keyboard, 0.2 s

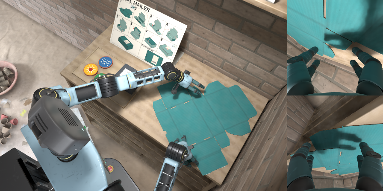R 194 1163 319, 34 90 26, -38 -12 92, 112, tips 19 -66 131, 19 66 131, -19 66 131, -19 -66 131. L 260 1145 667, 68 73 6, -52 42 74, 79, tips 18 48 131, 19 -48 131, -19 -48 131, -19 48 131. Base. Camera 1989, -1 88 47, 100 1 0

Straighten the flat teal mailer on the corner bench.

R> a2 w4 L> a5 s7
